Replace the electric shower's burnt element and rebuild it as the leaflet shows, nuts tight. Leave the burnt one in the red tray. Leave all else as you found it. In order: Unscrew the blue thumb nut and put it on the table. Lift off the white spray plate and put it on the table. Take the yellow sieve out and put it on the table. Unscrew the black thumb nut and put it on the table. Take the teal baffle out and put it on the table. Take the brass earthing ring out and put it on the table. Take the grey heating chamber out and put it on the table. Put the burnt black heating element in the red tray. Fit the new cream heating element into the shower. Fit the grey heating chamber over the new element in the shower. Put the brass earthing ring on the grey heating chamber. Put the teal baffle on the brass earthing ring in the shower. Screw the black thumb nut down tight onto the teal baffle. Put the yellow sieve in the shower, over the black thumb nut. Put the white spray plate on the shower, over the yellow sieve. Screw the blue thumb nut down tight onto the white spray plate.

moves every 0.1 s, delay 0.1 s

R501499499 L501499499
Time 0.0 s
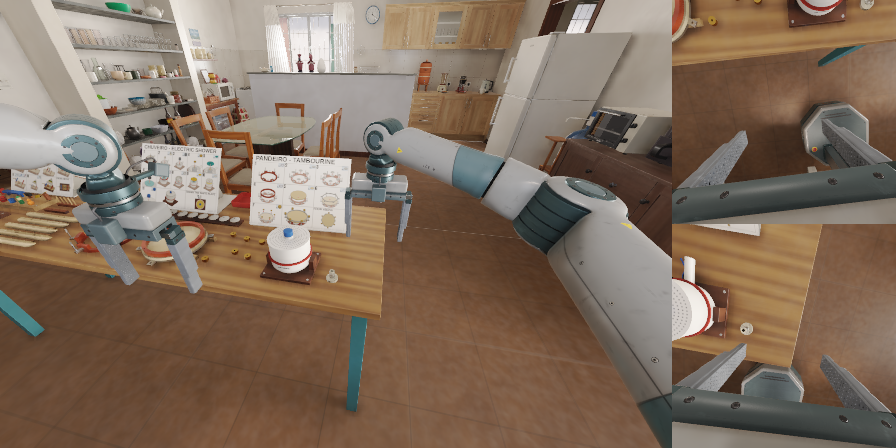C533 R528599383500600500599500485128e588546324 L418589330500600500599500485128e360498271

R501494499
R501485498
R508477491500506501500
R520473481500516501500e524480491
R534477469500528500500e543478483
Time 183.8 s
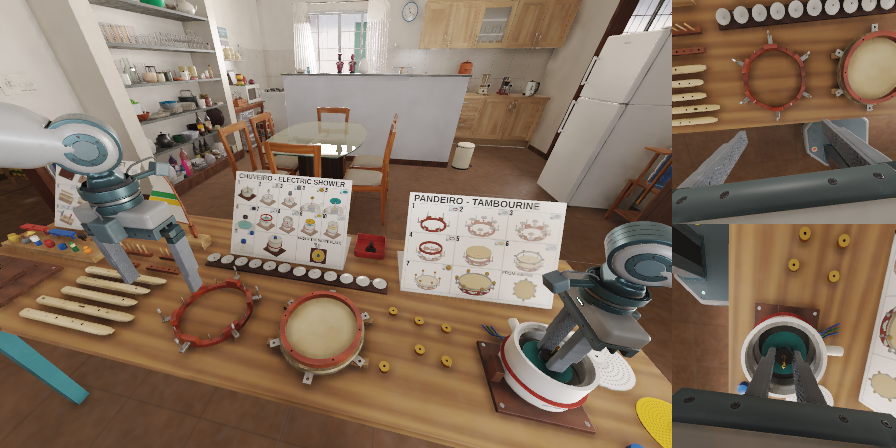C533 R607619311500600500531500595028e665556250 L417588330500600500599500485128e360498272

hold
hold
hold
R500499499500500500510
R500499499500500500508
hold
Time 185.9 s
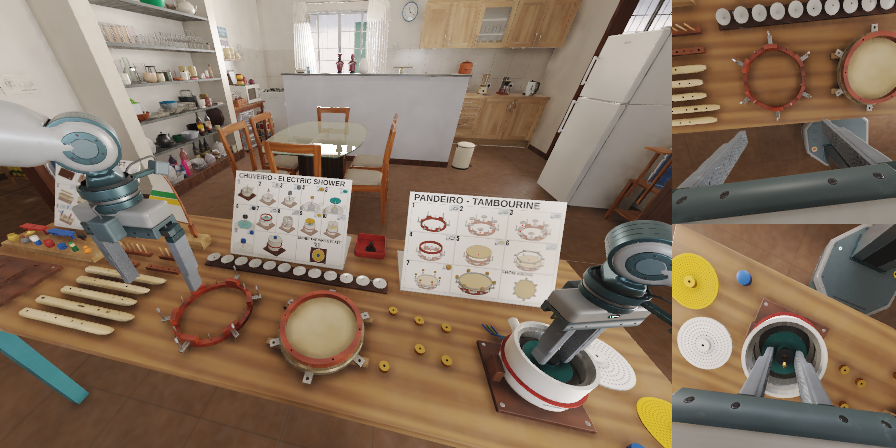C533 R607619311500600500404500473036e665556250 L417588330500600500599500485128e360497272

R500499499500435500500e500499500 Le502500502
R500499499500435500500
R500499499500435500500
R500499499500434500500
R500499499500434500500e501500500
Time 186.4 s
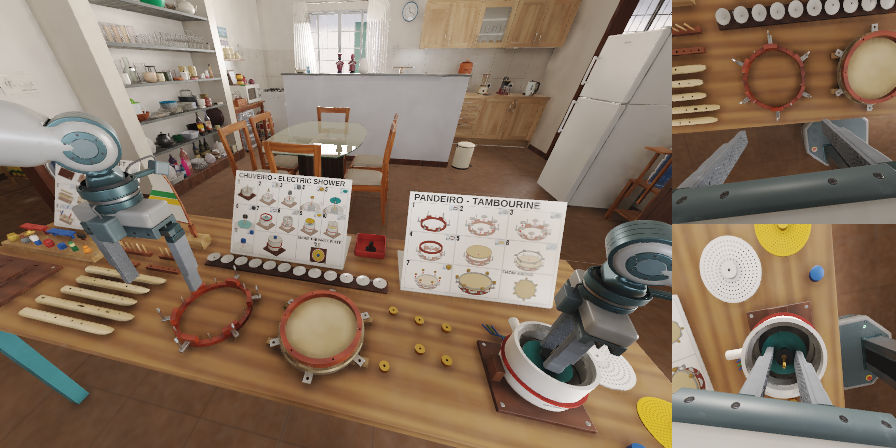C533 R607619311500600500468500405036e665556250 L417588330500600500599500485128e360497272

R500500499500434500500
R500500499500434500500
R500500499500434500500
R500499499500435500500e500499502
R500499499500435500500
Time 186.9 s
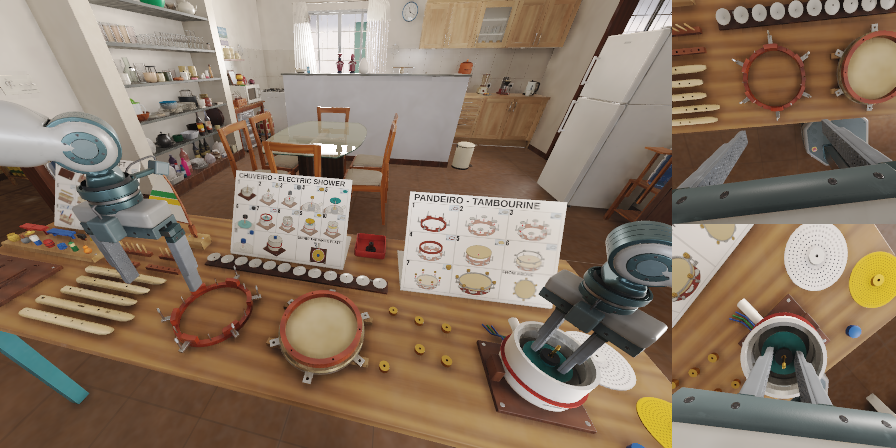C533 R607619311500600500562500421036e665556249 L417588330500600500599500485128e360497272

R499498499500446500500
R499499499500467500500
R500499499500485500500
hold
R500499499500499500463
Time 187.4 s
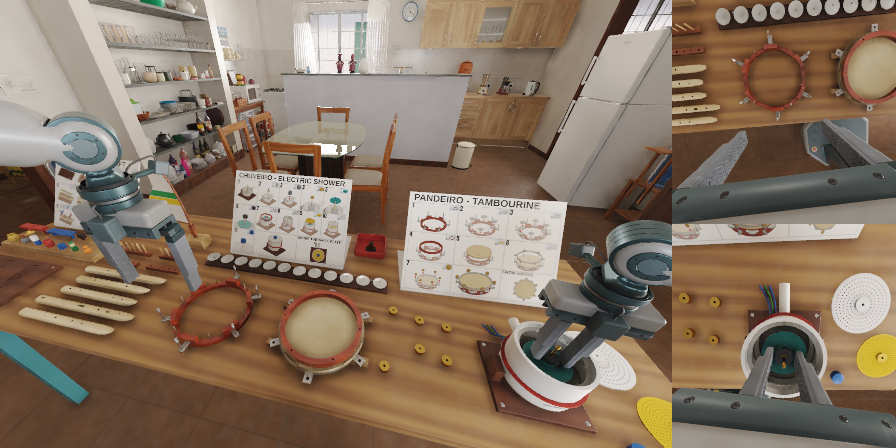C533 R607619311500600500595500468036e665556249 L417588330500600500599500485128e360497272

hold
hold
hold
R500499499500512500500
R500499499500532500500
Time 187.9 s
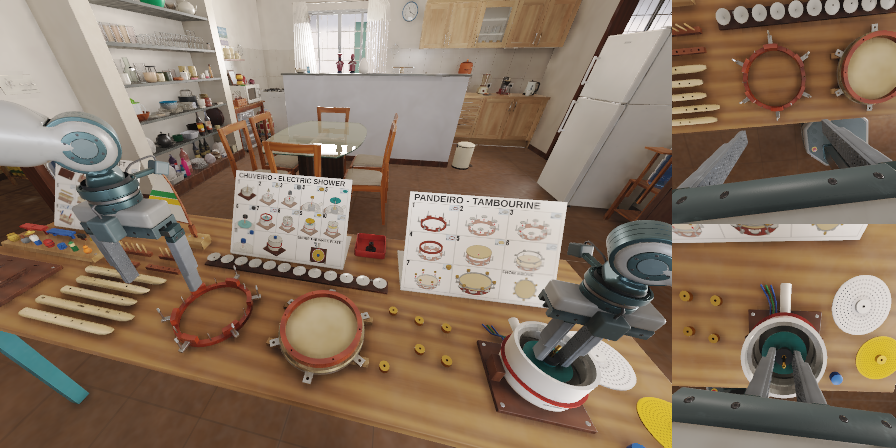C533 R607619311500600500594500466028e665556249 L417588330500600500599500485128e360497272

R500499499500550500500e501498502
R500499499500559500500
R500499499500562500500
R500499499500563500500
R500499499500564500500
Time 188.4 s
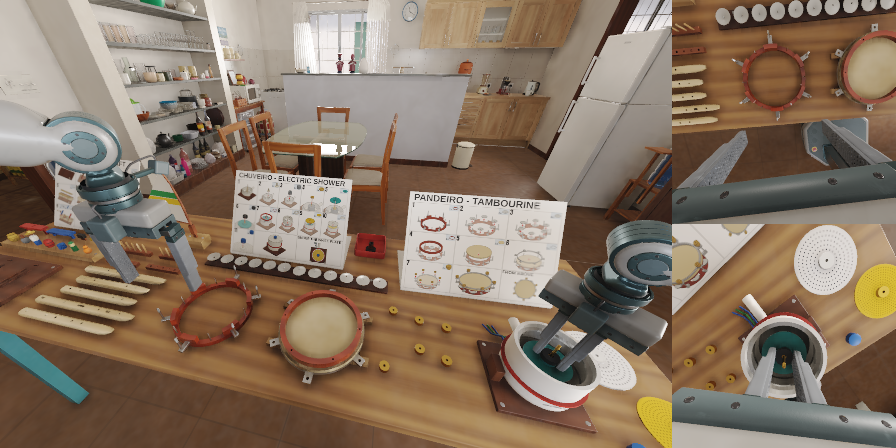C533 R607619311500600500538500408028e665556249 L417588330500600500599500485128e360497272

R500499499500564500500e500498502
R500499499500563500500
R500499499500563500500
R500499499500563500500
R500499499500564500500e500499502
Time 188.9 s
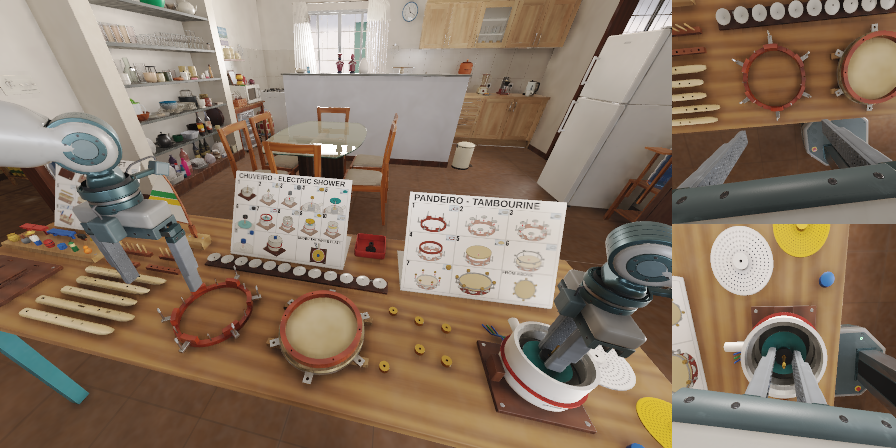C533 R607619311500600500447500415028e665556249 L417588330500600500599500485128e360497272

R500499499500564500500
R500499499500564501500
R500499499500556501500
R500499499500543501500
R500499499500532500500e500498502
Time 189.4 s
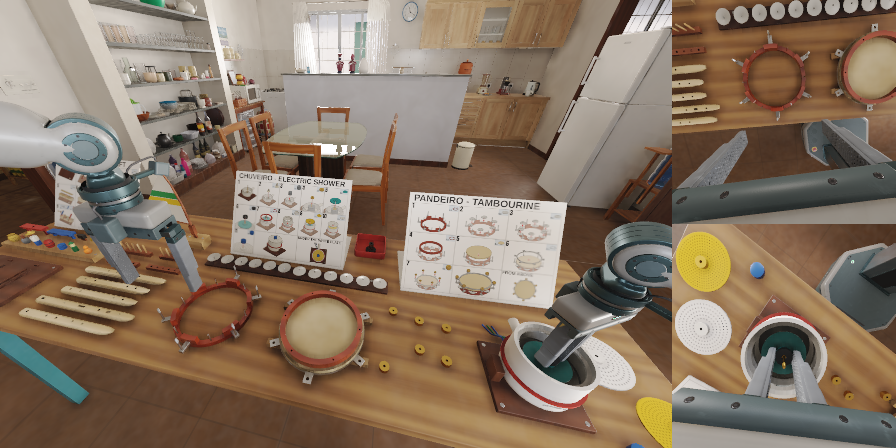C533 R607619311500600500401500485028e665556249 L417588330500600500599500485128e360497272

R500499499500526500500
R500499499500524500500
R500499499500523500500
R500499499500523500500
R500499499500523501500
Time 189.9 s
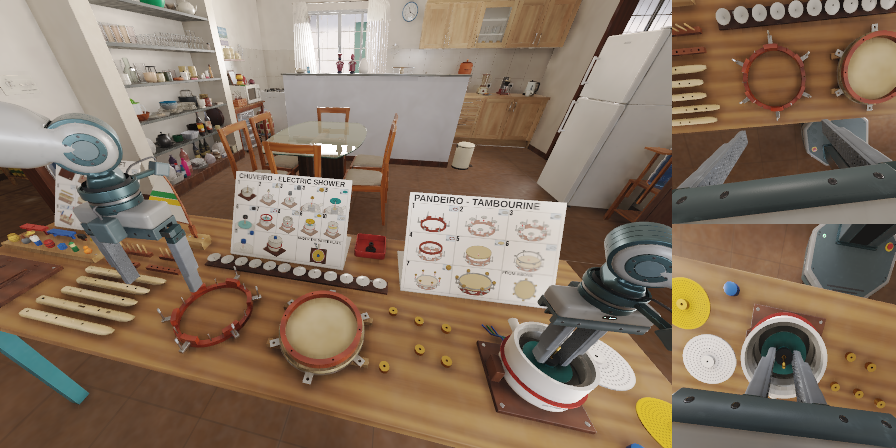C533 R607619311500600500402500521028e665556250 L417588330500600500599500485128e360497272

R500499499500521501500
R500499499500516500500
R500499499500512500500
R500499499500509500500
R500499499500499500500
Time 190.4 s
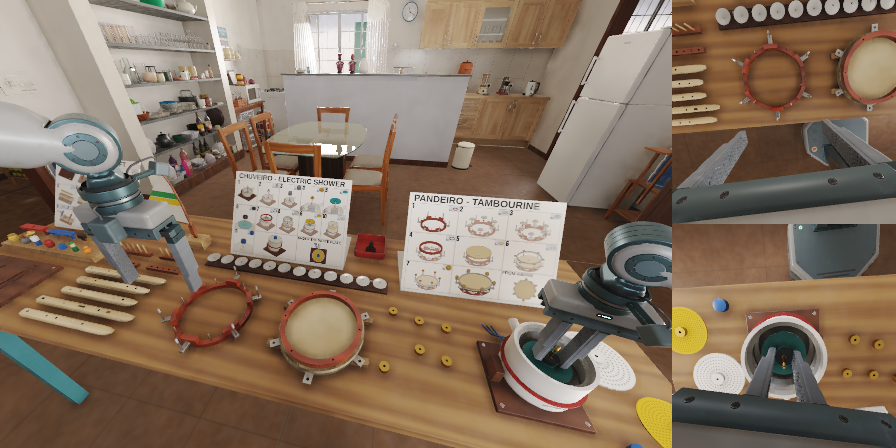C533 R607619311500600500409500542028e665556250 L417588330500600500599500485128e360497272

R500499499500497500500
hold
hold
hold
R500499499500499500510
hold
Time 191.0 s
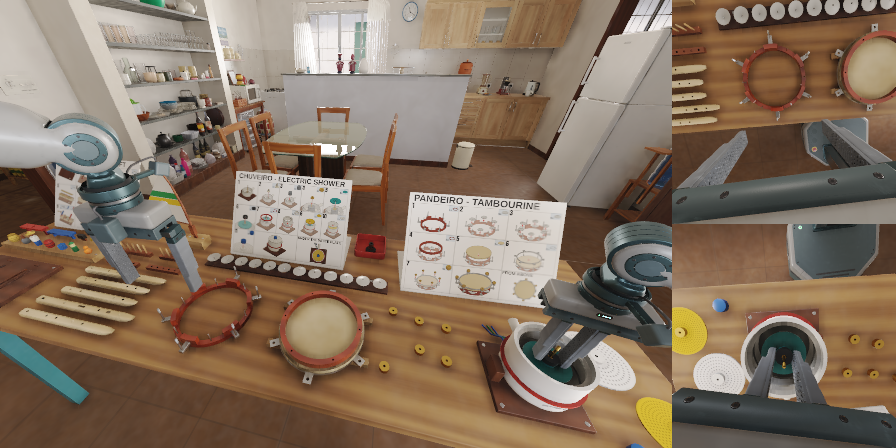C533 R607619311500600500408500540028e665556250 L417588330500600500599500485128e360497272

hold
hold
hold
R499494499
R499486499
R500471499501500500500
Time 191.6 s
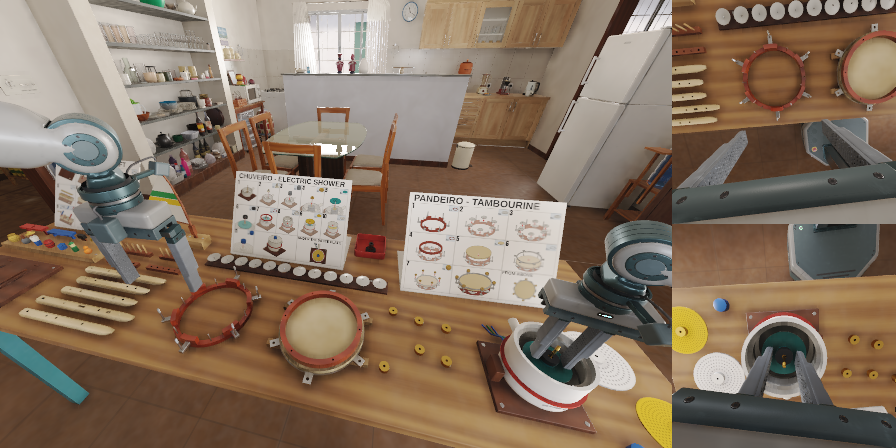C533 R606618311500600500408500540038e665556250 L417588330500600500599500485128e360497272

R501458499
R515456493500496500500
R532463487500491500500
R549477480500485500500
R558488477500481500500
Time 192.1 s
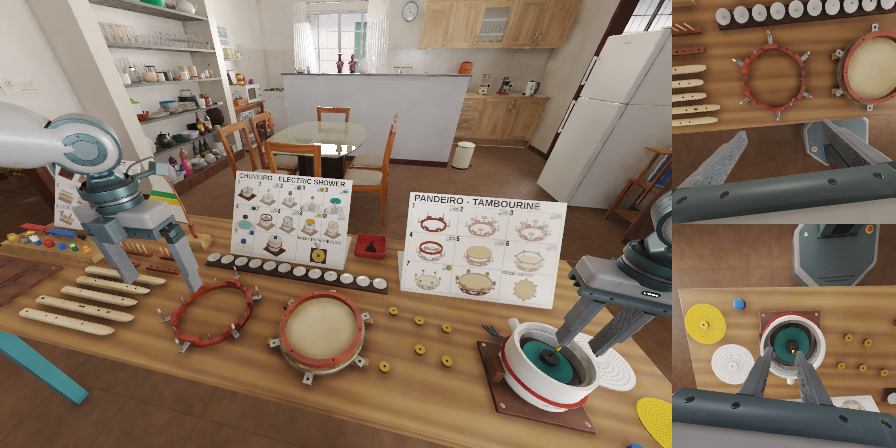C533 R616602308500600501405500531038e667552241 L417588330500600500599500485128e360497272

R562496475500478500500
R563500476500477499497
R562505476500476499500
R562510476500476499500
R560518476500476499500
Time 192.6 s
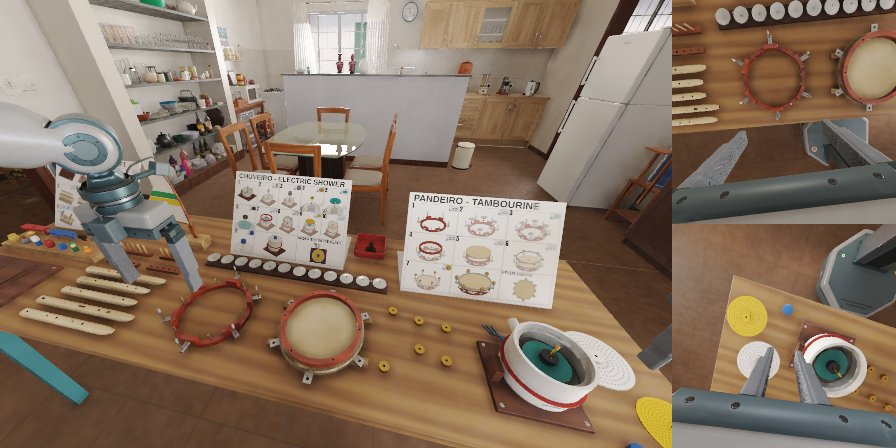C533 R642603298499600500400499498035e669554219 L417588330500600500599500485128e360497272

R556525477500476499500
R549536480500476499500
R541545484500476499500
R529549489500476499500
R519547492501476499500
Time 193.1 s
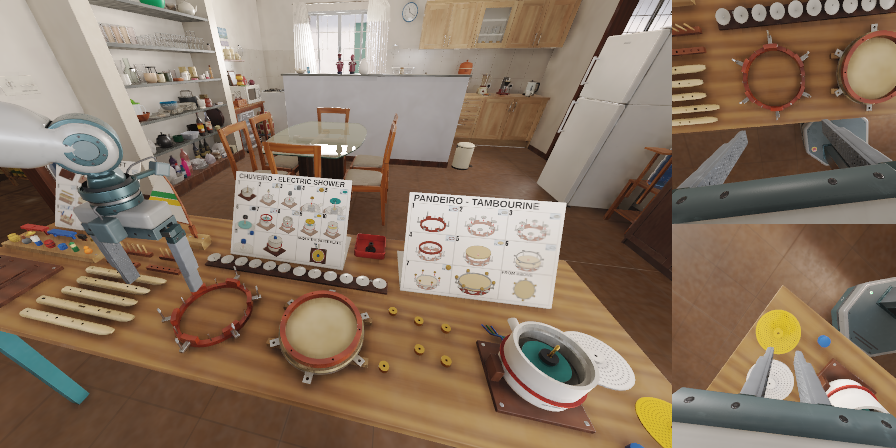C533 R663621290499600500409499459035e668554206 L417588330500600500599500485128e360497272

R509538496501479499500
R504527497501482499500
R500515499501488499500
hold
hold
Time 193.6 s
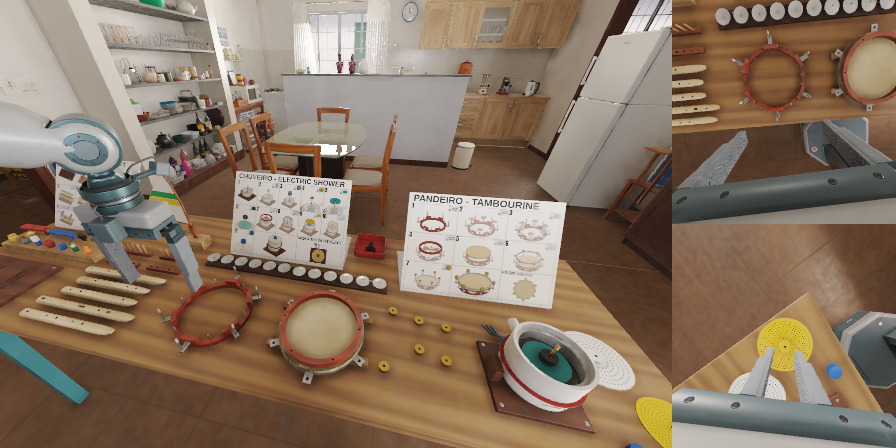C533 R665631290500600500419500442035e668555205 L417588330500600500599500485128e360497272

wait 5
R499498500
hold
hold
hold
R499508498
R499517497499501500500
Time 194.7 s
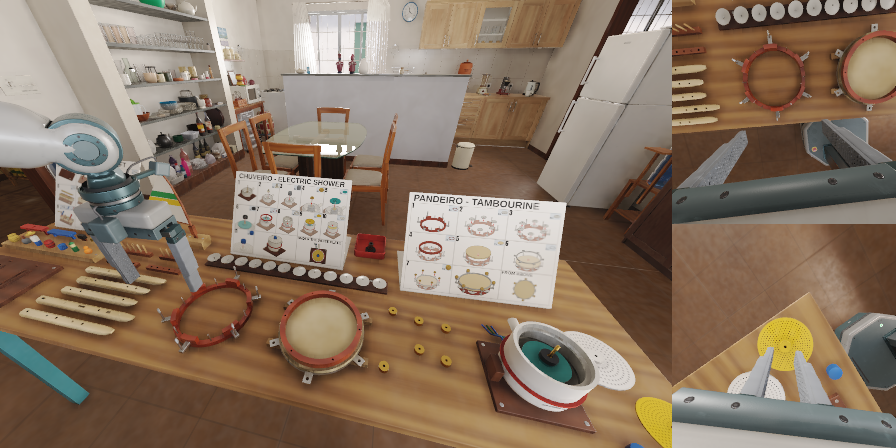C533 R665632290500600500419500442035e668555205 L417588330500600500599500485128e360497272

R499525497
R499528497
R499524498
R499517499
hold
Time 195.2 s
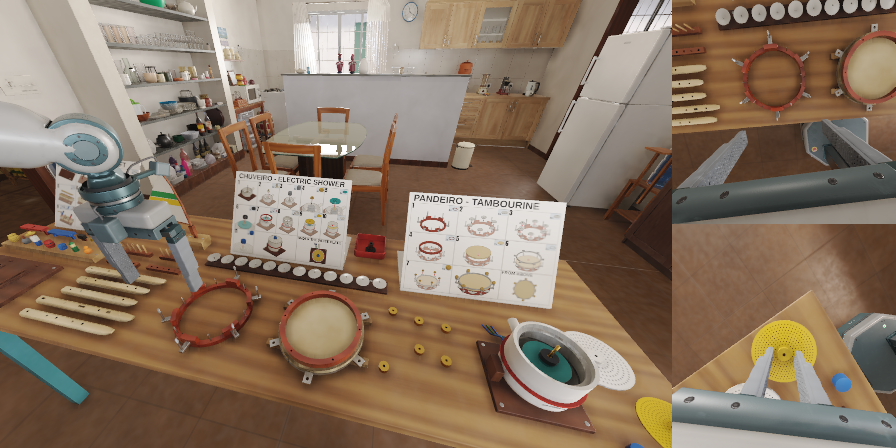C533 R665642289500600499418500442035e668556206 L417588330500600500599500485128e360497272

R499503500501500500500
hold
R499499499500500500464
hold
hold
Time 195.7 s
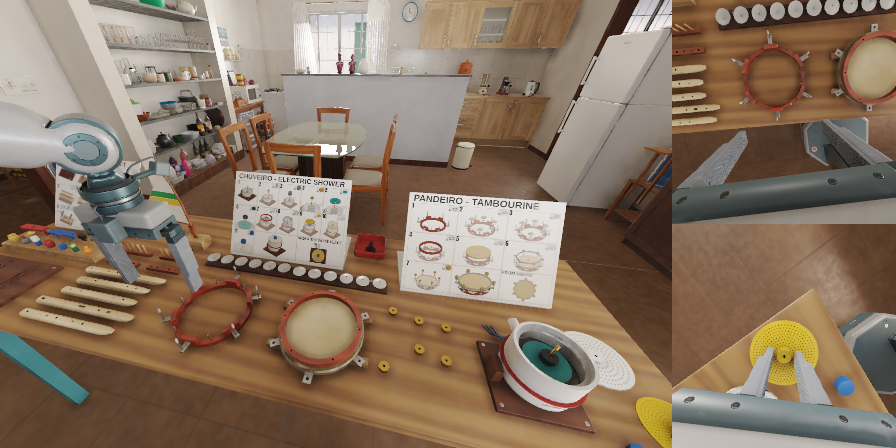C533 R665643289500600500418500442022e668556207 L417588330500600500599500485128e360497272

hold
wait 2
R500492499
R499482499501499500500
R499466499501495500500
R497453500500490500500
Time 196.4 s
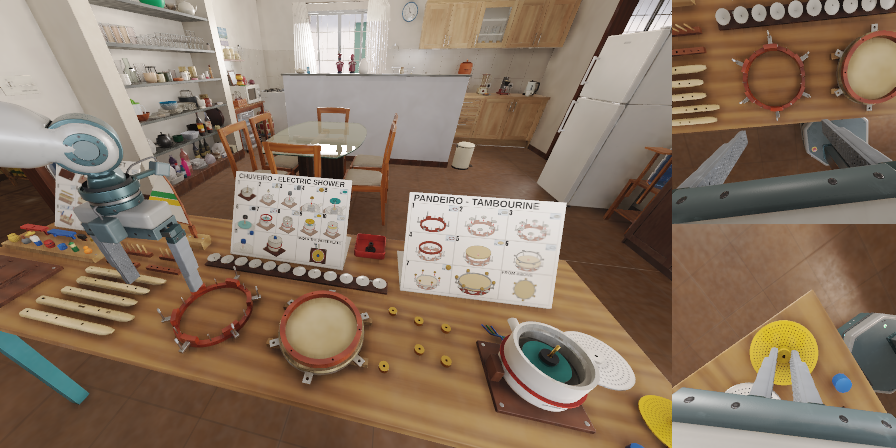C533 R664638289500600500419500441022e668555205 L417588330500600500599500485128e360497272

R492443502500485500500
R486439504499480500500
R477441508500477500500
R468446511499476500500
R459454514499476500500
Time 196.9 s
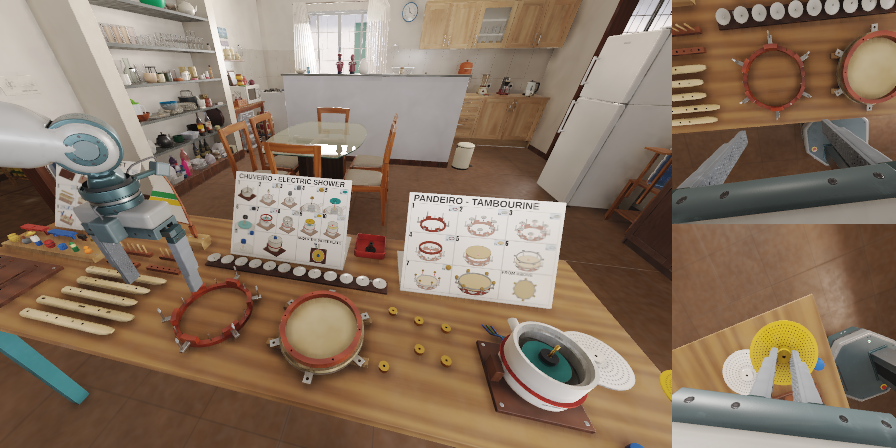C533 R658614292500600501439500421022e668554207 L417588330500600500599500485128e360497272

R452462517499476500500
R446471519500476500500
R443479521500477500500
R440488522500477501500e499500550 Le500501501
R439494522500476501500e497499553
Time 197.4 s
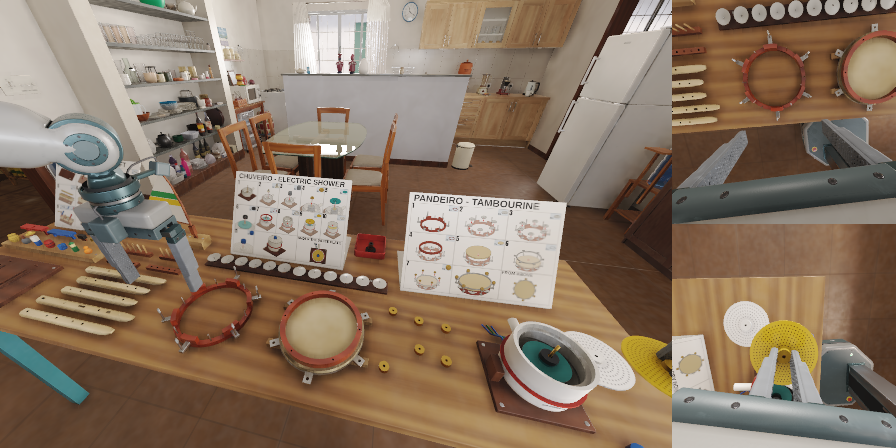C533 R633602301500600500474500403022e669555225 L417588330500600500599500485128e360497272

R439497522500476501500
R440500521500476500500
R446504519500476500500
R455507516500477501500
R469510511500480501500
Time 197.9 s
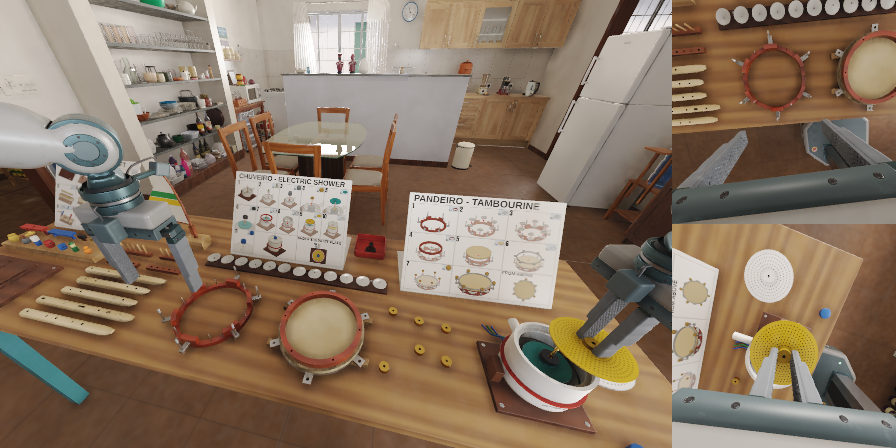C533 R611603309501600500506500400022e666555247 L417588330500600500599500485128e360497272

R482510506500484501500
R491507502500490501500
R497503500501495500500
hold
hold
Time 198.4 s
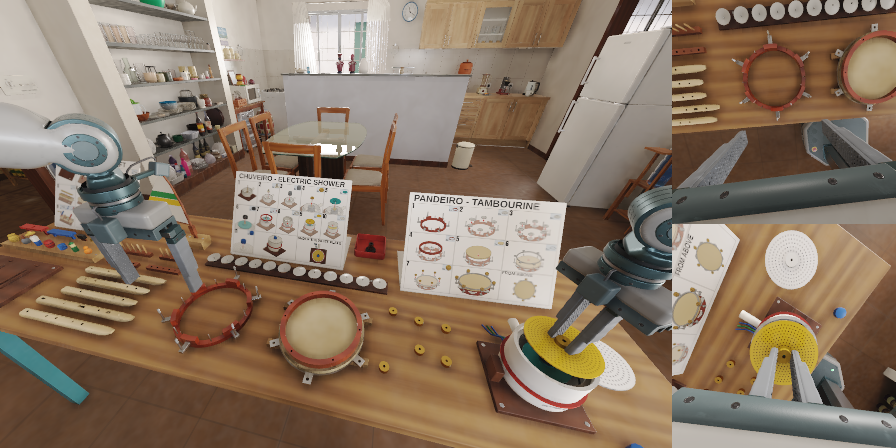C533 R607606311500600500521500402022e665557252 L417588330500600500599500485128e360498272

hold
hold
hold
R500500498
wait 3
R500501499
R500504500
